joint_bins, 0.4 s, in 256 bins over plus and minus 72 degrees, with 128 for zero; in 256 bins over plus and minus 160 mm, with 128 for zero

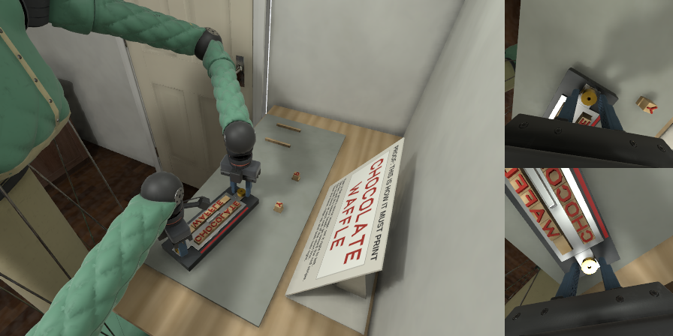R joints 37 47 -71 129 -131 95 35, 488 -138 52, 0 -1 -100, 64 -77 1, 36. L joints 62 37 -89 111 62 -83 -31, 638 68 52, 0 0 -100, 96 -29 0, 36. Torso joints 870. Base. Camera 697 -542 709, -3 74 -67, 100 5 1

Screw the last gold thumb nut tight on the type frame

142 130 113 128 132 120 48 84 118 127 141 128 123 120 209 84 128 128 128 128
